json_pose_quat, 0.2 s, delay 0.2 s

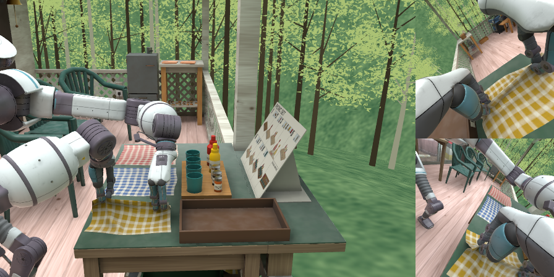R 622 -79 85, -1 0 -100, -28 96 0, 0, tips 22 44 153, 34 57 153, 6 56 153. L 790 -35 53, 0 0 -100, -28 96 0, 0, tips 21 -46 154, 32 -62 155, 6 -59 154. Base. Camera 1215 -1056 633, -24 92 -31, 97 26 1
{"right": {"position": [0.622, -0.079, 0.085], "rotation": [0.003, 0.141, -0.990, 0.000], "gripper": 0.000, "thumb": [0.022, 0.044, 0.153], "index": [0.034, 0.057, 0.153], "middle": [0.006, 0.056, 0.153]}, "left": {"position": [0.790, -0.035, 0.053], "rotation": [0.002, -0.144, 0.990, 0.001], "gripper": 0.000, "thumb": [0.021, -0.046, 0.154], "index": [0.032, -0.062, 0.155], "middle": [0.006, -0.059, 0.154]}, "base": [0.000, 0.000, 0.000]}

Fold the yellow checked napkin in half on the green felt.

{"right": {"position": [0.619, -0.070, 0.110], "rotation": [0.004, 0.141, -0.990, -0.001], "thumb": [0.024, 0.065, 0.145], "index": [0.029, 0.045, 0.148], "middle": [0.006, 0.053, 0.151]}, "left": {"position": [0.789, -0.025, 0.088], "rotation": [0.002, -0.143, 0.990, 0.001], "thumb": [0.025, -0.078, 0.140], "index": [0.028, -0.041, 0.145], "middle": [0.007, -0.051, 0.149]}}
